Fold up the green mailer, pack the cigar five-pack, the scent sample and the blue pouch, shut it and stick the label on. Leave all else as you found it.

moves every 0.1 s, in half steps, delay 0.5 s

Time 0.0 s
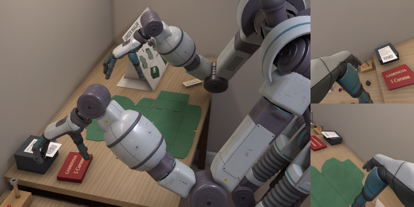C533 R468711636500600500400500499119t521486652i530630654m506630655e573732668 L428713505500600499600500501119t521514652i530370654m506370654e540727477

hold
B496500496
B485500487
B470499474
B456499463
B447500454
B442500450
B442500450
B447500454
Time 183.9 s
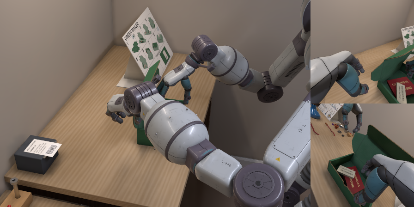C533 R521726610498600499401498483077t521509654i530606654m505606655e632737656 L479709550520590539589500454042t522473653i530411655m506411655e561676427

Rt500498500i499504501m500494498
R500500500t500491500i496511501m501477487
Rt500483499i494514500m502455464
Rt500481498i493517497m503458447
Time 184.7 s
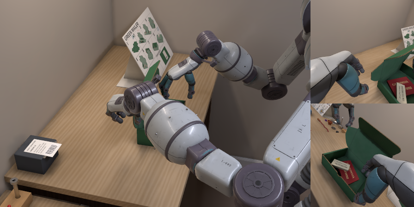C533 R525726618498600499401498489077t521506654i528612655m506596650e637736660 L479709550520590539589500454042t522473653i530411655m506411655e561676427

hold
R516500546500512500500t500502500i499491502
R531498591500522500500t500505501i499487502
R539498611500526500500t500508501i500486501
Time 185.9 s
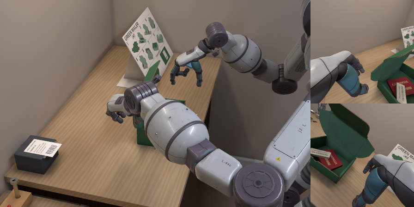C533 R535725649498600499401498514061t521499653i521608654m508554593e653735669 L479709550520590539589500454042t522473653i530411655m506411655e561676427

R524510610501528498500t499497502i500500499m500500499
R523510612501528498500t500500498
R523510612503526499500t501504497i500501500
R520510613503526499500t501509500i501492498m500500498
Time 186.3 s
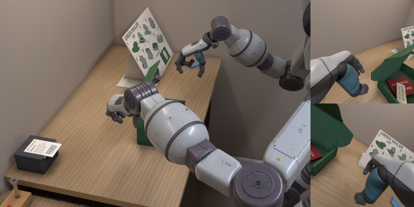C533 R542726673499600499405499532043t522513652i522599648m508554593e663733673 L479709550520590539589500454042t522473653i530411655m506411655e561676427

R519512612503528499500t500500497i500501500m500500501
R516514613503528499500t499498496
R514516612503528499500t499496496
R513516614503528499500t500499497
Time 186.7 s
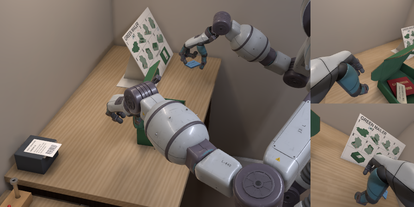C533 R548728698499600499414500551041t522515650i522599647m508554592e670730677 L478709550520590539589500454042t522473653i530411655m506411655e561676427

R511516604502526501500
R508510564502516501500
R503504521
hold
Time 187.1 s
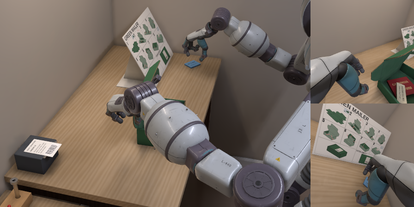C533 R552731722500600499426500567039t522517647i522599647m508554593e671728680 L479709550520590539589500454042t522473653i530411655m506411655e561676427

hold
R498528517501504498500
R496556536500508500500
R495566538500508500500
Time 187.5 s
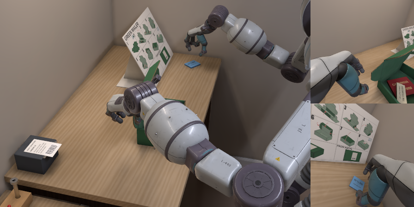C533 R554733740500600499437501577039t522517645i522599647m508554593e669726682 L478709550520590539589500454042t522473653i530411655m506411655e561676427

R496560527500508500500
R498552513
R500544504
R500534500502500501500
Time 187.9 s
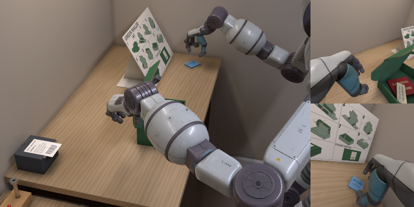C533 R554737742500600500438500579039t522517645i522599647m508554593e669726682 L479709550520590539589500454042t522473653i530411655m506411655e561676427

R500526500
R500516500
hold
hold
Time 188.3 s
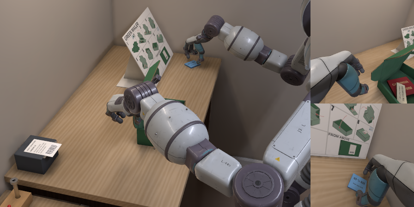C533 R554749747500600499442501581039t522517645i522599647m508554593e668728679 L478709550520590539589500454042t522473653i530411655m506411655e561676427

hold
R501512498t500502497i500499497
R501518498t501505492i501496492
Rt502505492i502495492
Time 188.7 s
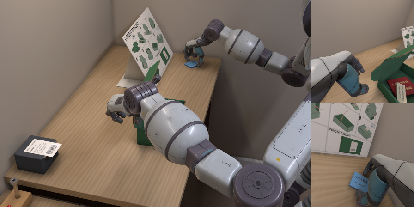C533 R554753748500600500442500581039t522517645i522599646m508554593e669730678 L479709550520590539589500454042t522473653i530411655m506411655e561676427

Rt502504492i502495492
Rt501504496i501495496
Rt499500502i500498501m500500499
Rt499502503i500497502m500500497
Rt499503502i500496501m500499496
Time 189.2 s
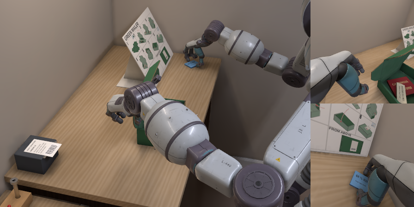C533 R554755747500600500442500581034t523521639i523596640m508554593e669730677 L479709550520590539589500454042t522473653i530411655m506411655e561676427

Rt501504499i501495498m500500496
Rt501504499m500500496
Rm501500496
Rm501500496
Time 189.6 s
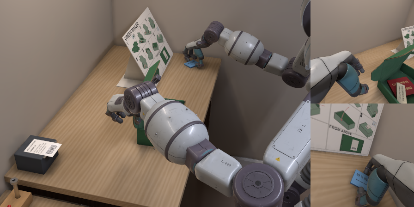C533 R554756747500600500442500581031t524522636i524594637m508554593e669730677 L478709550520590539589500454042t522473653i530411655m506411655e561676427

Rm500500496
R501500503
Rm500500496
hold
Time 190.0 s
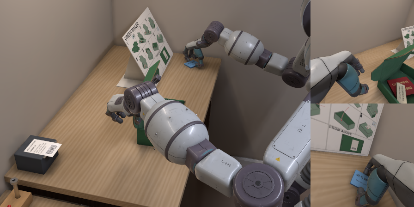C533 R554755747500600500442500581030t524523637i524593637m508554587e669730677 L478709550520590539589500454042t522473653i530411655m506411655e561676427

hold
R500490500i500497500m500501498
R500478500
R500462500
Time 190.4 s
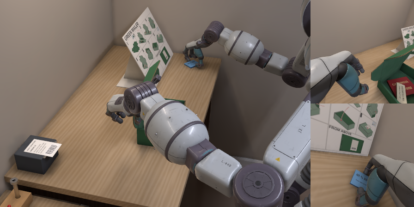C533 R554755748500600500442500581030t524523637i524593637m509554583e669730677 L478709550520590539589500454042t522473653i530411655m506411655e561676427

R500452496
R495446482500496500500
R491450464500492500500
R483458434500488500500
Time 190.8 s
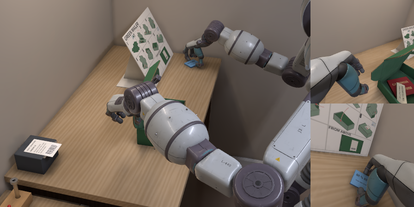C533 R554754748500600500442500581031t524523637i524593637m509555579e669730677 L478709550520590539589500454042t522473653i530411655m506411655e561676427

R477468406500484500500
R475474392498480499500
R474476389498480499500
R472478388498480499500
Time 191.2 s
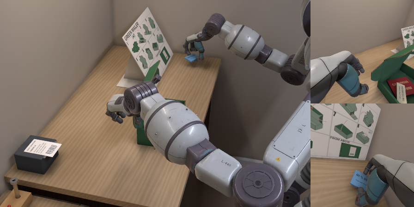C533 R553744745500600500440500580031t524523637i524593637m509555579e668728680 L479709550520590539589500454042t522473653i530411655m506411655e561676427

R472480388498480499500
R472480388498480499500
R471480388498480499500
R471482386498478499500t500504498i501496499m500501500
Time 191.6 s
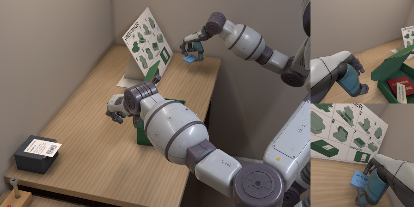C533 R548736725500600500431500572031t524523637i524593637m509555579e668730678 L478709550520590539589500454042t522473653i530411655m506411655e561676427

R473482387497478501500
R472482388497480501500
R472482388498480499500
R472486388498480499500
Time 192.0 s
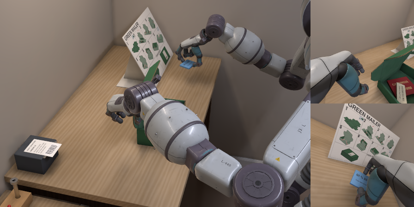C533 R542732700500600501421500561031t524523637i524593637m509555579e665732674 L479709550520590539589500454042t522473653i530411655m506411655e561676427

R470490389497480501500
R468494388498480499500
R466496388500480500500
R465498389499480502500
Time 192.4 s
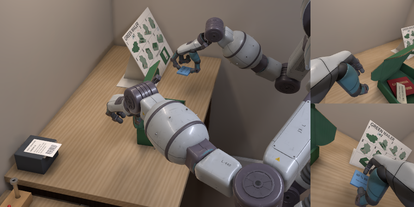C533 R536728676500600500412500548031t524523636i524593637m509556579e658734670 L479709550520590539589500454042t522473653i530411655m506411655e561676427

R464504391497480501500
R461512394498480499500
R458518395498480499500
R456522394497482501500
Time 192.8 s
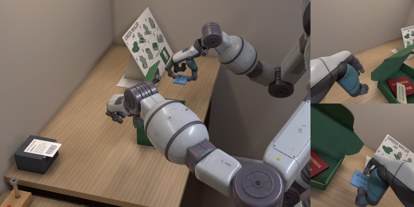C533 R530726651500600500406500534031t524523636i524593637m509556579e648736664 L479709550520590539589500454042t522473653i530411655m506411655e561676427

R459522402499484502500
R476512439499488502500
R492504480
R499500502
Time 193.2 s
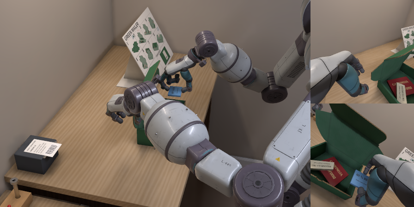C533 R521728627501600500402501520031t524523636i524593637m509556579e637738656 L479709550520590539589500454042t522473653i530411655m506411655e561676427

hold
hold
R500500500
R500502500500488500500
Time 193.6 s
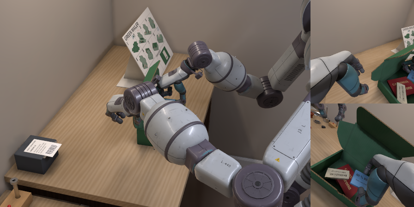C533 R515731610500600501400500510031t524523636i524593637m509556579e629739647 L478709550520590539589500454042t522473653i530411655m506411655e561676427

R499508502500466500500
R499512506500448500500
R498512508500442500500
R499514506498444499500
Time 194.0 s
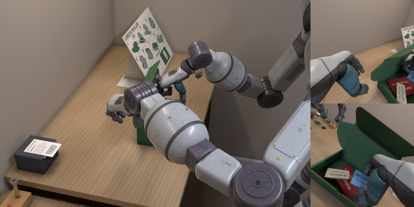C533 R515731611500600500400500510031t524523636i524593637m509556579e629739647 L479709550520590539589500454042t522473653i530411655m506411655e561676427

R498518504498448499500
R499528502497462501500
R500544500497482501500
R502554501
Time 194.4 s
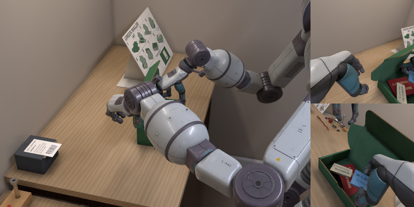C533 R514733611500600501402500482031t524523636i524593637m509556579e630737653 L479709550520590539589500454042t522473653i530411655m506411655e561676427

R500550500
R500542500
R500530500
R499518502
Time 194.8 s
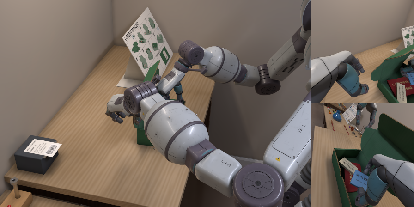C533 R514738612500600500413500452031t524523636i524593637m509556579e630732663 L478709550520590539589500454042t522473653i530411655m506411655e561676427

R500508500
hold
hold
hold
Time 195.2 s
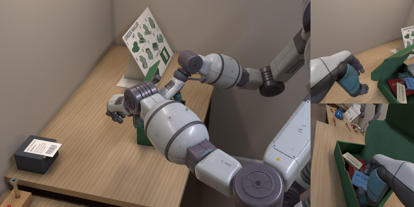C533 R514748612500600500413500451031t524523636i524593637m509556579e634734663 L479709550520590539589500454042t522473653i530411655m506411655e561676427

R500496500t500502500i500498500
R500490500t500501500i500499500
R500486500t500499501i500500501
R500484500i500501502
R499472502t498500502i499501503
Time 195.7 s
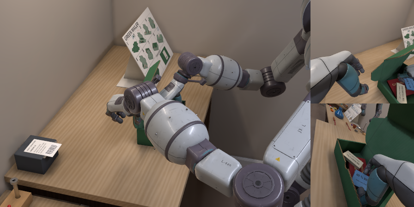C533 R514750612500600500413500451031t524523636i524593637m509556579e635735662 L479709550520590539589500454042t522473653i530411655m506411655e561676427

R499458502t498498504i499502504m500499502
R504440502t498497505i499503505m500499507
R511428505m500500507
R518426527495504497500i499502502m500500507
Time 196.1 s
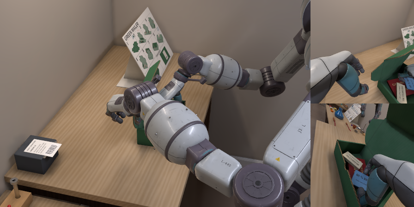C533 R514748612500600500413500451032t524522636i524594638m509556579e635734663 L478709550520590539589500454042t522473653i530411655m506411655e561676427

R524436552491510496500m500500507
R523448580487514496500t501499501m500499506
R519458594485516495500e526488533
R511478563489512495500
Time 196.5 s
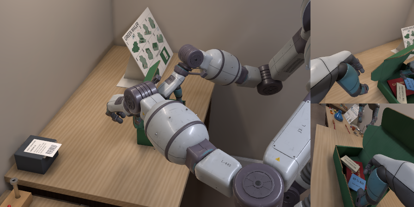C533 R514739612500600500413500451035t522520640i523597643m509555581e631733664 L478709550520590539589500454042t522473653i530411655m506411655e561676427

R503494521m500500501
hold
hold
hold
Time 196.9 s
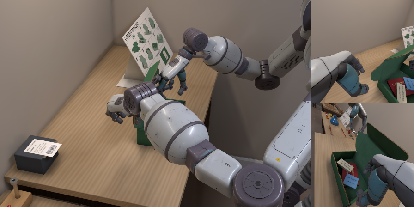C533 R519725622501600494410498457037t522519642i522598645m509555591e632729671 L478709550520590539589500454042t522473653i530411655m506411655e561676427

hold
Rt500499501i500501501m500500501
Rt500493505i501509506m499501514
Rt501483509i504520509m498513538
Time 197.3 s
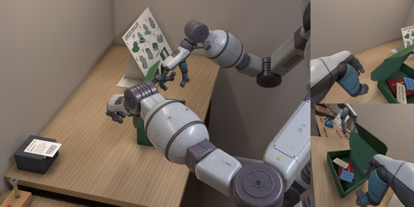C533 R520722630503599488408498462038t523518643i522598645m509554593e635728673 L479709550520590539589500454042t522473653i530411655m506411655e561676427

Rt499476508i506524507m497548555
Rt494478503i506519502m498571544
Rt500487500i504509500m499560520
Rt501493499i502504499m500528503
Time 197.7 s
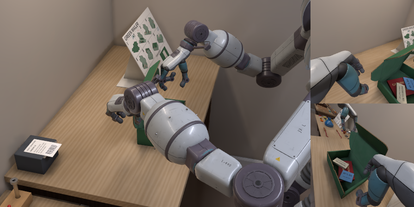C533 R520722630503599489408498462038t523518643i522599645m509554593e634728673 L479709550520590539589500454042t522473653i530411655m506411655e561676427

Rm500510499
hold
hold
R505482545490508497500t500508501i500498500m500496500
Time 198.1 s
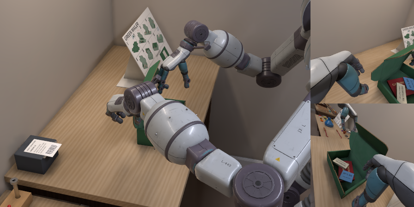C533 R520722630503599489408498462099t521493653i528626654m506598652e634728673 L478709550520590539589500454042t522473653i530411655m506411655e561676427

R510464588482518496500t500511501i500495500m500491500
R503456606477524493500t499512501i500493500m500489500
R488460601477526493500t499510500i500496498m500489500
R459464583477526493500t500510500m500489500e468486506
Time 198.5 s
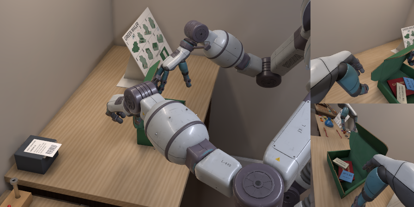C533 R520722630503599489408498462119t522486652i530627655m506629655e634728673 L478709550520590539589500454042t522473653i530411655m506411655e561676427

R433472559478524491500t500510500i500496499m500489500e443486494
R412480530481522493500t500511500i500493500m500489500e426484484
R404486509485520495500t500511500i500490500m500490500
R438494499490512497500t500511500i500490500m500490500
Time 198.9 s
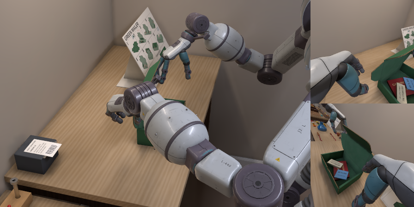C533 R521716644504597477404497473103t522497653i529619657m506621654e637726678 L479709550520590539589500454042t522473653i530411655m506411655e561676427

R477498497t500510500i500490500m500489500
Rt500509500i500489500m500489500
Rt500507500i500489500m500495500
Rt500501500i501494500m500496500
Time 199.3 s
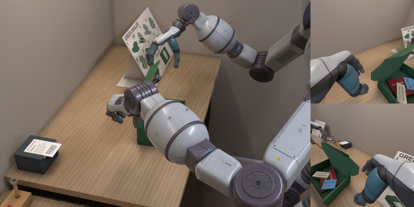C533 R509709657503592460400499491080t521509653i529612655m506607654e626723677 L478709550520590539589500454042t522473653i530411655m506411655e561676427

Rt500502500i501495500
Rt500501500i500498500m500499500
Rt500499500m500499500
Rt500499500i500499500 Le503514504
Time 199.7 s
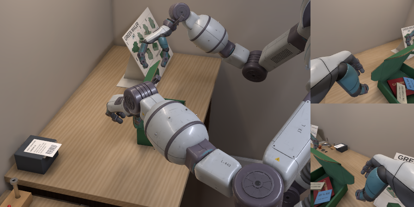C533 R500708657502589455400501496053t521522653i529599655m506593654e620721675 L479709550520590539589500454042t522473653i530411655m506411655e561676427

Rt500506499i500495499m500498499 Le509536513
R500500500t500501500i500499500m500499500 Le512554521
Rt500501500m500501500 Le514558527
Ri500501500 Le514562531
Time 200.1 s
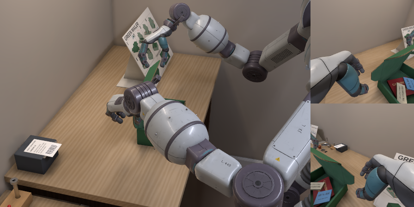C533 R500708657502590456400500496044t521525653i530591655m506590654e620721675 L478709550520590539589500454042t522473653i530411655m506411655e561676427

Rm500501500 Le514560536
Le514562540
Le514562545
Le514562549
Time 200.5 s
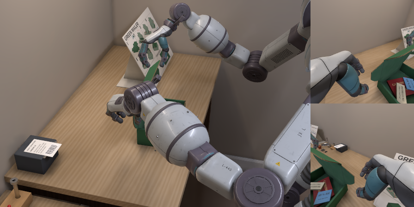C533 R500707657502590456400500496040t521528653i530588654m506588654e620721675 L478709550520590540589500454042t522473653i530411655m506411655e562682430

Le512560553
Le512558557
L502502501e512558562
Le512554566
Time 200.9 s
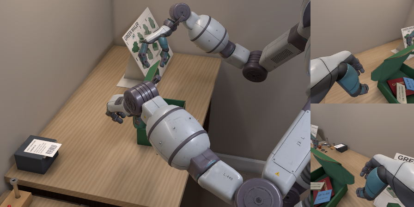C533 R500708657502590456400500496042t521527653i530589654m506590654e620721675 L478709550520590540589500454042t522473653i530411655m506411655e566696437

Le510552570
Le509546573
Le509544576
Le508538580
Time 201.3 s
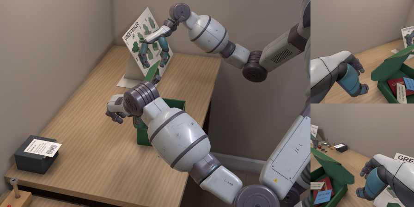C533 R500708657502590456400500496042t521527653i530589654m506590654e620721675 L478709550520589540589500455042t522473653i530411655m506411655e569709448

Le507536581
L501500503e506530583
Le503522571
hold
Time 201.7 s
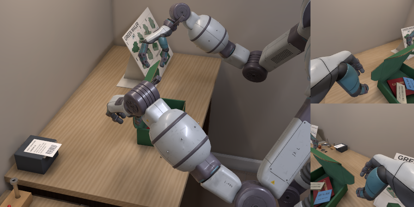C533 R500708657502590456400500496042t521527653i530589654m506590654e620722675 L478709550520589540589500455042t522473653i530411655m506411655e572721463

hold
hold
hold
hold
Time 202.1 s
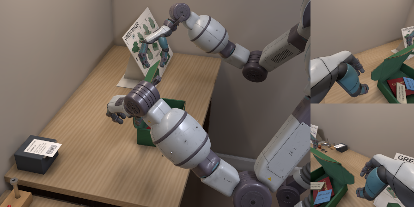C533 R500708657502590456400500496042t521527653i530589654m506590654e620721675 L479709550520589540589500455042t522473653i530411655m506411655e574729481

R497508487502514501500t500502500i500499500m500498500 L503508513500486500500t500498500i500503500m499502500
R493514474502526501500t500505500i500496500m500495500 L507514521500472500500t500495500i500506500m499505500e531524528
R493514463502524501500 L512514530500472500500m500505500
R493508461501518503500t500504500i500496500m500495500 L511508537500480500500t500496500i500506500m500505500
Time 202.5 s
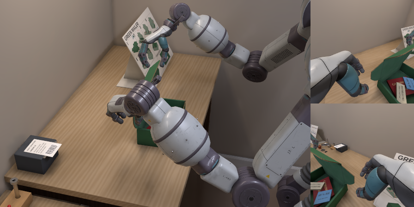C533 R500708657502590456400500496042t521527653i530589654m506590654e620721675 L478709550520590539589500455042t522473653i530411655m506411655e574730485

R491506455t500504500i500496500m500495500 L511506546500490500500t499496500i500506500m500505500
R490504453i500496500m500495500 L510504547t499496500i500506500m500505500
R491500464t500504500i500496500m500495500 L506500534t500496500i500506500m500506500
R494500479t500504500i500496500m500495500 L504500520t500496500i500506500m500506500
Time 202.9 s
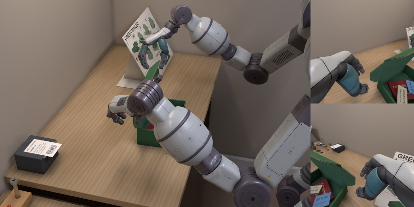C533 R499710654498590456400500505038t521529653i530588654m506588654e621724672 L479711552516590541593500464037t522471653i530413655m506413655e577733488

R498500490500500500500t500504500i500496500m500495500 L503500508t500495500i500506500m500506500
R501500498t500504500i500496500m500495500 Lt500495500i500506500m500506500
Rt500504500i500496500m500495500 Lt500495500i500506500m500506500
Rt500504500i500496500m500495500 Lt500495500i500507500m500506500
